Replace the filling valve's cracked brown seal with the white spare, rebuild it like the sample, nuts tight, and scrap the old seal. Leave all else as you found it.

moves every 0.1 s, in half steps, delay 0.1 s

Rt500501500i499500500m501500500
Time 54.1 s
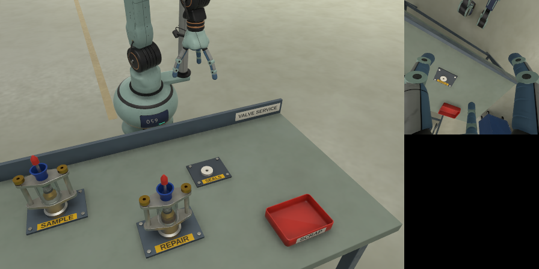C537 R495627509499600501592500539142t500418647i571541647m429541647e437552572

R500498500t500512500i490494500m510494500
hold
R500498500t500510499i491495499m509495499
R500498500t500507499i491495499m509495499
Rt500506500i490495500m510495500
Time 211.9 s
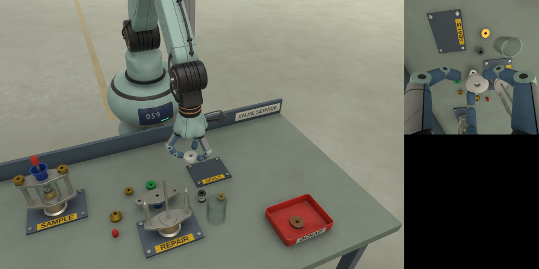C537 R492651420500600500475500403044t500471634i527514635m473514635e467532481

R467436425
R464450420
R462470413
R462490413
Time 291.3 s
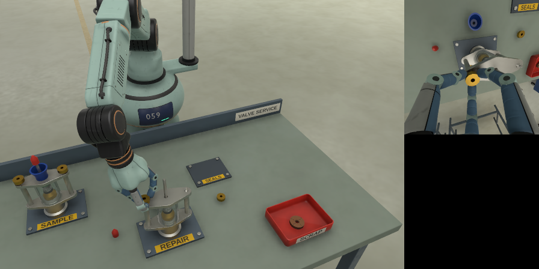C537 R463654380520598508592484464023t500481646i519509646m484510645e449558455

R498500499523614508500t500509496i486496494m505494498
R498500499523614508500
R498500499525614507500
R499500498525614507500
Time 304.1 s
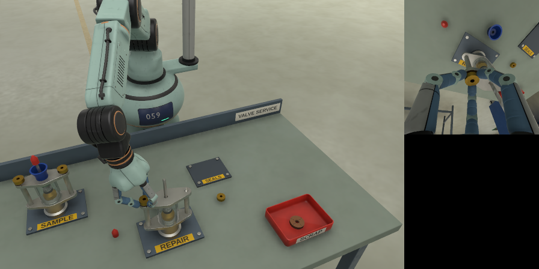C537 R463655380520598507594479528023t500481645i518510646m484511645e449558455

R498498499525612509500i485493492m511491494
R498498499523614508500i484494492
R498498499523614508500
R498498499525616507500m509491495
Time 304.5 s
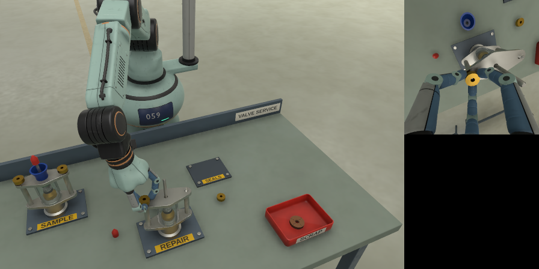C537 R463655380520598507582488445023t500481645i519509647m486510644e449558455

R498500499525614507500
R498500499525612509500i483495491m507492496
R498498499525614509500
R498500499523614508500i483495491m506493498
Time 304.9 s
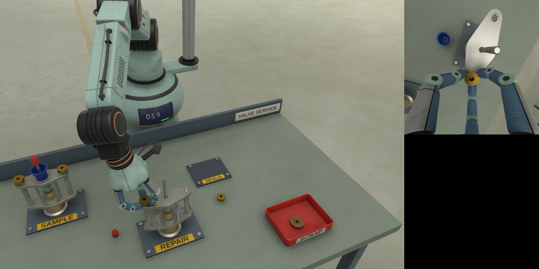C537 R463655380519598508513506401023t500480646i518509646m486509643e449559455

R498500501523616508500
R499500502525614507500
R499500502525614507500t500512495i485495493m506494498
R500500500523614508500
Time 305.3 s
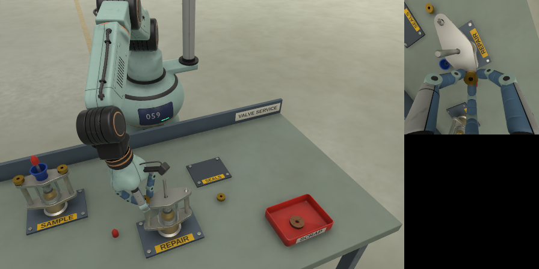C537 R463655380520598509433520428023t500479646i517508645m486509644e448559455

R500500500523614508500
R500500500523614506500t500511495i488498495m505494498
R499502502525614507500t501512494i486499494m506490496
R499502502523608508500m504486495
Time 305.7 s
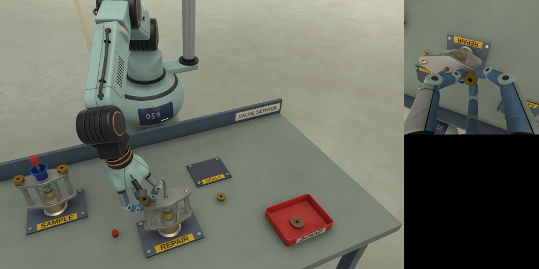C537 R463655380521598508402520507023t500479646i517505644m487513645e448558455

R499502502517584507500i485502495m503483495
R501500502512556503500i487502496m501482496
R500500500500500500500
hold
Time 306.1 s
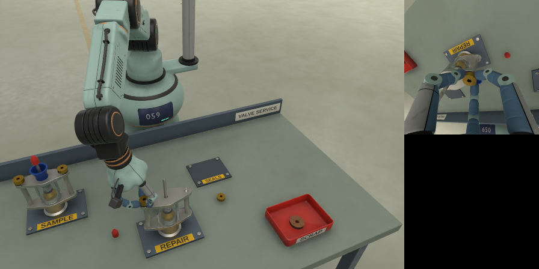C537 R463655380521597508418513556021t500478646i514507644m488514645e448558455

R502500501i491500497m503482495
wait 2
Ri493499497m505485494
R503498503502498494500t500506498i496500499m502492498
R505498504502494492500t500499500i500501500m499500500
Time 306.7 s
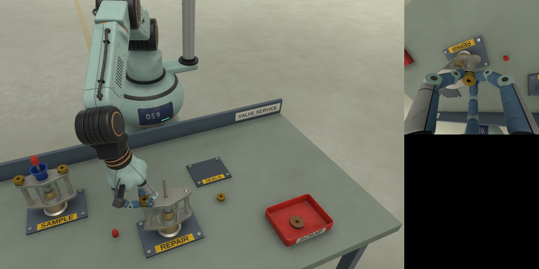C537 R462655380520598508414514549021t500478646i513508644m487513645e448558455

R507498504495478505500t500498500i501501500m497501500
R509498505484460521500t500497500i502501500m497501500
R509498505480450530500
R510498503481452530500t500505500i504501502m500495501
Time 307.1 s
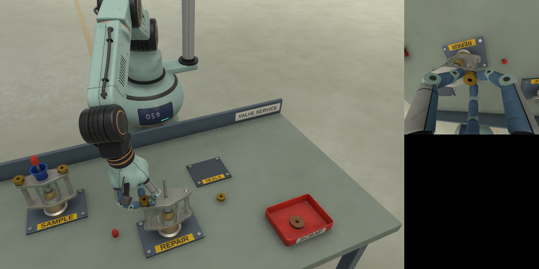C537 R463655381515599506407512534027t500476646i516511645m485514645e450557456

R506498500488468520500t500505500i504500502m500495501
Rt500505500
R500500500t500505500m498499500
Rt500506498i492496497m507495497
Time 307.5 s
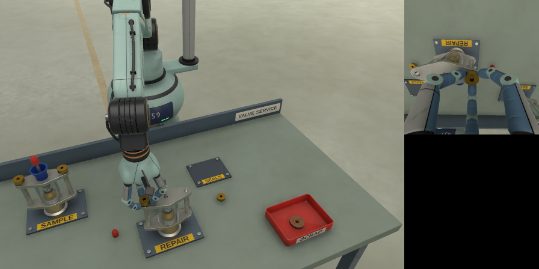C537 R464654381500600500401500511027t500479647i520512647m483511647e455553459

Rt500510495i487492494m514492493
Rt500511494i486492493m515491492
Rt500512494i485491492m517490491
Rt500515493i483490491m519489489
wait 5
R499498498
hold
Rt500516492i482490490m520488488
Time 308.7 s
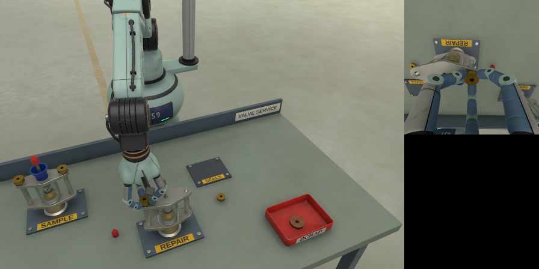C537 R464655381500600500401500511022t500481646i517509645m484510646e455553459

Rt500518491i480489488m523487486
R498498499500502500500t500521488i476487484m526485482
R500498500500520500500
R500498500500540500500i476487485
R498498499500548500500
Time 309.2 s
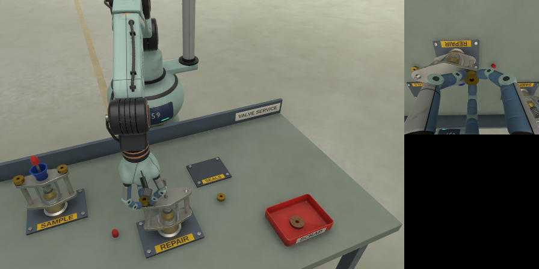C537 R464655381500600500402500521022t500482646i517509645m486511646e455553459

R498498499500550500500t500518491i477491487m521483485
R499498498500550500500t500520489i473491485m522481483
R499498498500548500500i472493484m520479483
R498498499500538500500i471495484m519477483
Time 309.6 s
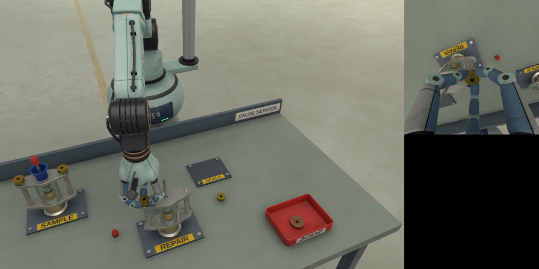C537 R464655381500600500416500554022t500482646i520504645m489515645e455553459

R500500500500492500500i470497484m518475483
Ri471499485
hold
Ri472498485m519474482
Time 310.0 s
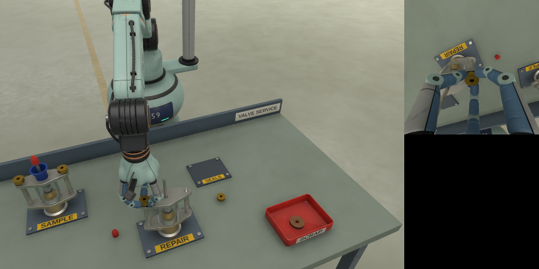C537 R464655381500600500416500554022t500482645i518505645m487514645e455554458

Ri471499485m519473482
Rt500515493i478496490m518481487
R499498504500500500500t500505498i492499498m506493497
R497498503500498500500t500499500i501500500m500501500
R497498503t500497500i502502500m497502500
Rt500496500i504504500m496503500
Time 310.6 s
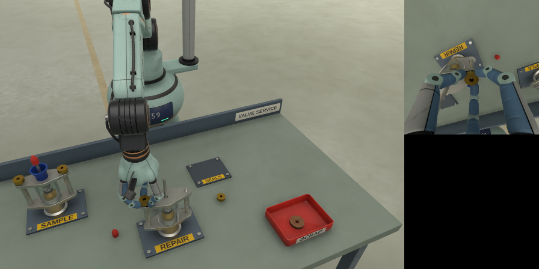C537 R464654381500600500415500553025t500479646i520504645m486515646e455553459

Rt500493499i506508500m490502500
Rt500492500i505508501m491500501
Rt500495501i503506501m493498501
Rt500499501
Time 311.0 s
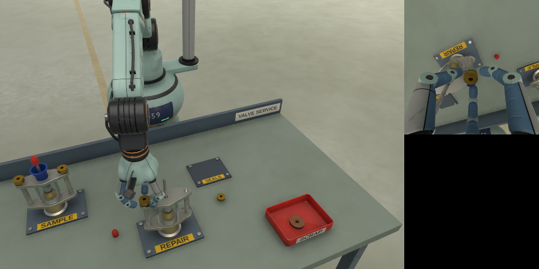C537 R463654381500600500415500553041t500471646i525512646m477516646e455553459

hold
Ri500501500
R502500501
hold
R502500501500498500500
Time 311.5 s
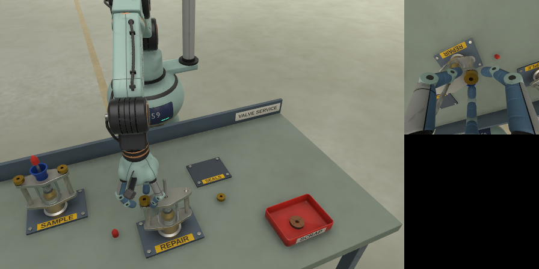C537 R464654381500600500415500553042t500471647i525515646m476515647e455553459

hold
hold
hold
R500474500
R500444500
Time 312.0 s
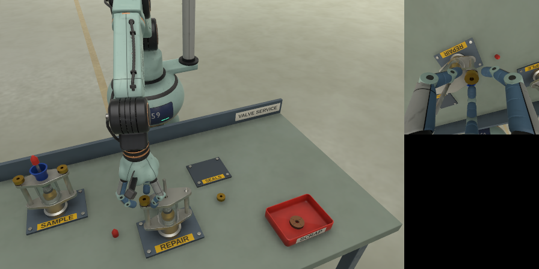C537 R464654381500600500415500553042t500471647i525515646m476515647e455553459

R498418501
R503410505500494500500
R528424520500462500500
R557448536502428501500i499500500
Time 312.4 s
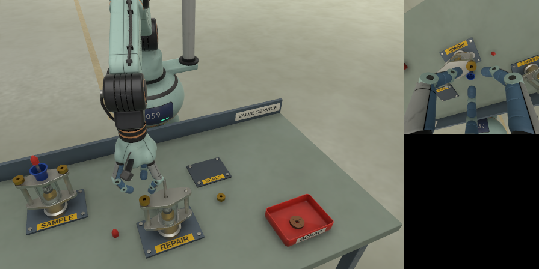C537 R464639382500600500414500551042t500471647i525515646m476515647e454547463

R574486547501412502500
R583516554499406502500
R579542553500408500500
R574558549502408501500
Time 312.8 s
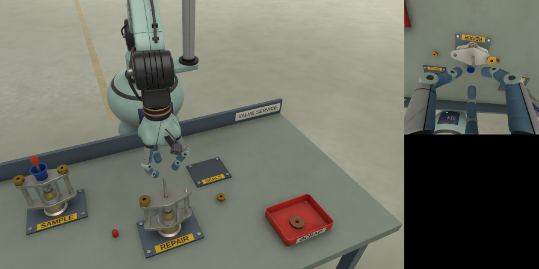C537 R478634391499600500400499493041t500471647i525515646m476515647e461540470

R568566546502408501500
R567570545500408500500m500499500
R567572545500408500500
R567572545500408500500
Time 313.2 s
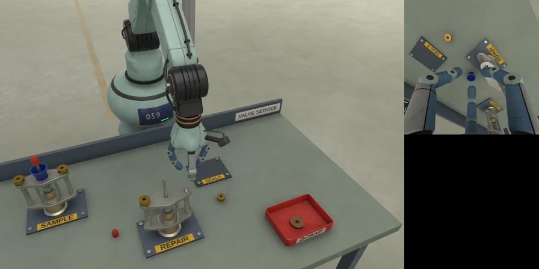C537 R492646400499600500422499437041t500471647i525515646m476515647e468541472

R565570543501408498500
R563572542500408500500
R560578539500408500500
R551580535500412500500
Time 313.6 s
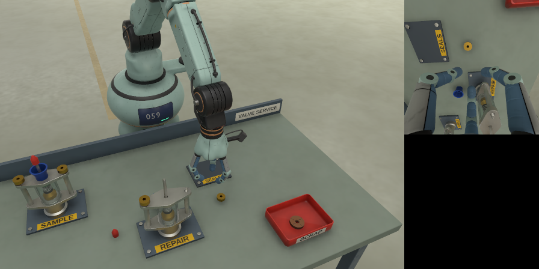C537 R508663411499600500489499401041t500471647i524515646m475514647e477546471

R534574522500426500500
R514558510500444500500
R503532503501470498500
hold
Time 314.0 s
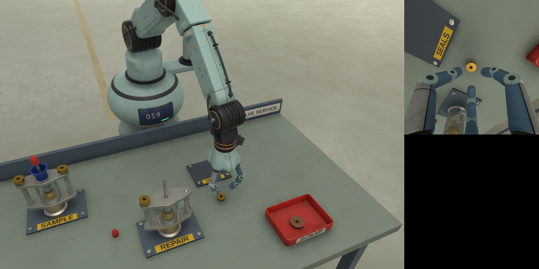C537 R516679416499600500544500410041t500471647i524515646m475514647e484554468

R500500500500498500500
R500500500
hold
hold
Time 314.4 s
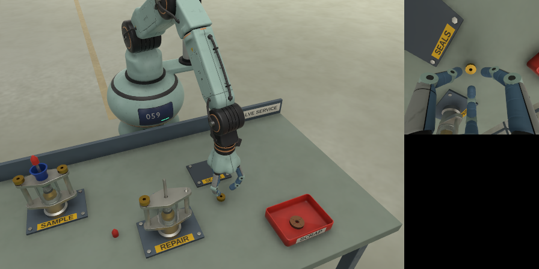C537 R516680416500600500548500412041t500471647i524515646m475514647e484555468

hold
R498518499
R497534497
R497540497
R499538498
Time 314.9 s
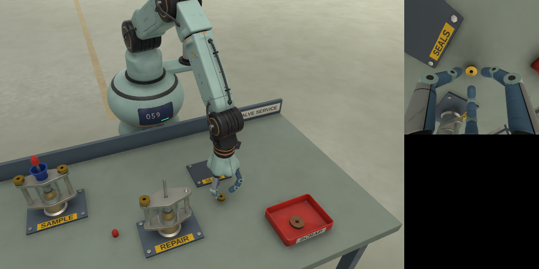C537 R515684416500600500548500412041t500471647i524515646m475514647e485557466

R498532499
R498524499
R500512500
hold
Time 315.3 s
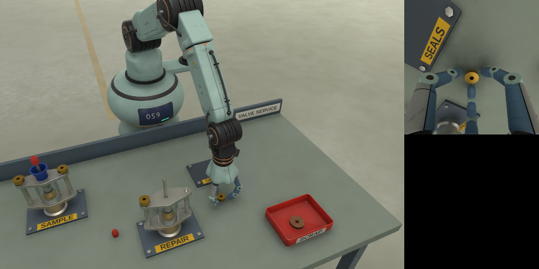C537 R515691415500600500548500412041t500471647i524515646m475514647e486562464

hold
R500500500t500506500i496497500m506497500
Rt500512500i490494500m511494500
Rt500511500
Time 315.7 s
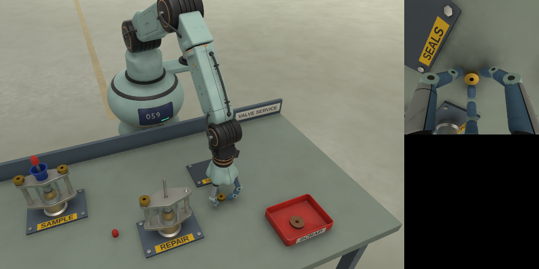C537 R515691415500600500548500412036t500475647i523513646m478513647e486562464

Rt500503499i496498499m504498498
Rt500505497i493496496m507496495
Rt500509495i488493494m512493493
Rt500510495i488493493m513492493
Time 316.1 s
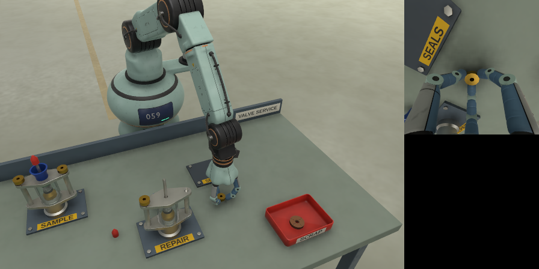C537 R515692415500600500548500412024t500480646i518510646m483510646e486562464

Ri488493494m512493494
hold
hold
R500480500
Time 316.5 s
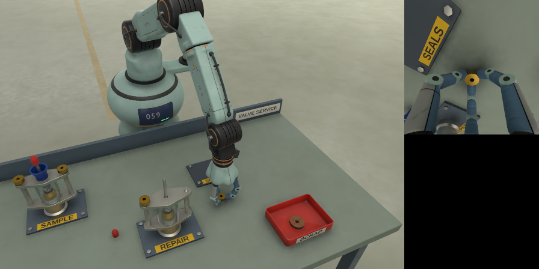C537 R515692415500600500548500412023t500481646i517510646m483509646e486562464

R500458500500498500500
R497430497500486500500
R493414494500472500500
R487404488500466500500
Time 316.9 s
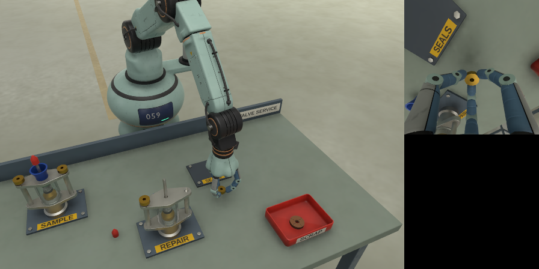C537 R514680415500600500554500416023t500481646i517510646m483509646e484557467

R480404482499464502500
R475404477499464502500
R475406477502464501500
R475406477502464501500
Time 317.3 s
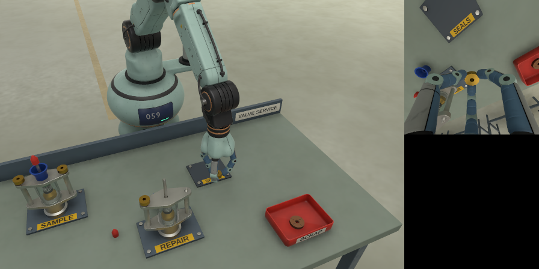C537 R510659411500600499575499434023t500481646i517510646m483509646e478545472

R474408474500464500500
R471410471499464502500
R464414465499464502500
R452436454500464500500
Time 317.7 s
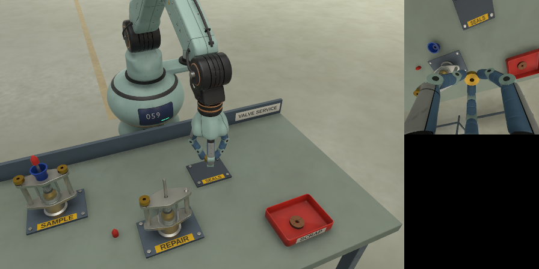C537 R504639405500600499590500457023t500481646i517510646m483509646e472538476

R443462443500464500500
R442500441499464502500
R448534448499468502500
R469562471499480502500
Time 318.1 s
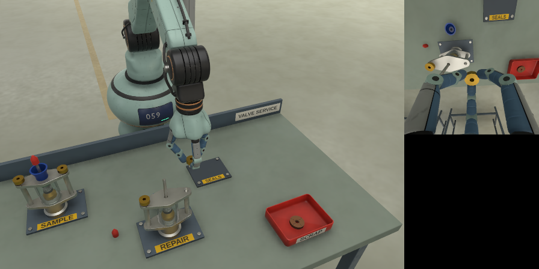C537 R492634394500600500598500482023t500481646i517510646m483509646e467540472

R488574491
R500566500
R502548501
R502524501
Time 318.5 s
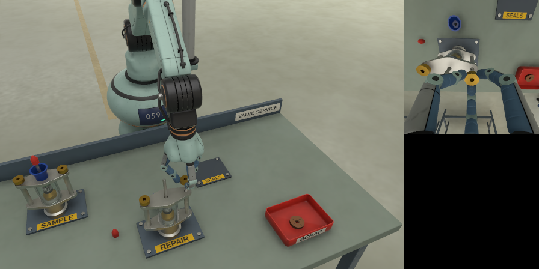C537 R489648391500600500599500488023t500481646i517510646m483509646e466547466

hold
R500500500
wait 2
R500502500
R500506500
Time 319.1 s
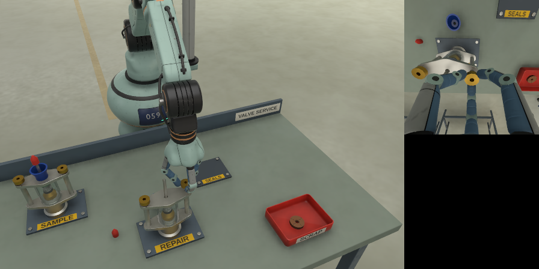C537 R489650391500600500599500488023t500481646i517510646m483509646e467548465

R500510500
R500510500
R500508500
R500508500
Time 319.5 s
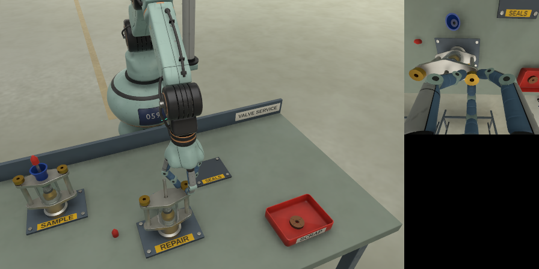C537 R489652391500600500599500488023t500481646i517510646m483509646e467549465

R500508500
R500508500
R500500500i487494494m511493495
hold
